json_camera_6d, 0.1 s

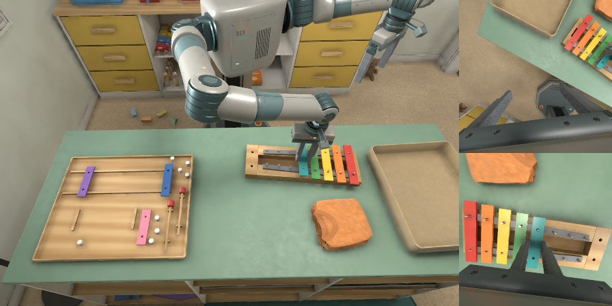R 271 18 973, 2 57 82, -100 -7 6, 29. L 517 -300 970, 1 57 82, -79 50 -34, 128. Base. Camera 1658, -1 -57 -82
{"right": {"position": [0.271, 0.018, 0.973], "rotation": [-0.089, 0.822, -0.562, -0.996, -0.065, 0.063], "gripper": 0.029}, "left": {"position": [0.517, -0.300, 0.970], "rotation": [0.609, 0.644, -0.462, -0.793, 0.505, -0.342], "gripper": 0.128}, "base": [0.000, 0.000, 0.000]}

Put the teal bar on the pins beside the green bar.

{"right": {"position": [0.271, 0.021, 0.978], "rotation": [-0.089, 0.822, -0.563, -0.996, -0.065, 0.063], "gripper": 0.021}, "left": {"position": [0.517, -0.300, 0.970], "rotation": [0.609, 0.644, -0.463, -0.793, 0.505, -0.340], "gripper": 0.128}, "base": [0.000, 0.000, 0.000]}
